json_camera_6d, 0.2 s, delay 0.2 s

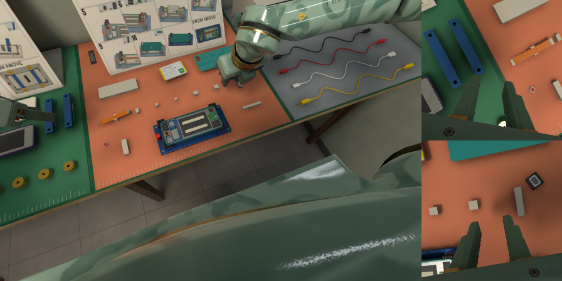R 58 -175 538, -15 10 98, 91 -38 18, 30. L -392 -61 429, 14 1 99, 94 30 -13, 30. Base. Camera 481, 0 -41 -91
{"right": {"position": [0.058, -0.175, 0.538], "rotation": [-0.394, -0.919, 0.031, 0.907, -0.383, 0.176], "gripper": 0.030}, "left": {"position": [-0.392, -0.061, 0.429], "rotation": [0.299, -0.954, -0.032, 0.944, 0.301, -0.134], "gripper": 0.030}, "base": [0.000, 0.000, 0.000]}

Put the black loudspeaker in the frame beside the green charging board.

{"right": {"position": [0.075, -0.199, 0.554], "rotation": [0.032, -0.996, 0.086, 0.999, 0.031, -0.013], "gripper": 0.030}, "left": {"position": [-0.392, -0.061, 0.429], "rotation": [0.299, -0.954, -0.032, 0.944, 0.301, -0.134], "gripper": 0.030}, "base": [0.000, 0.000, 0.000]}
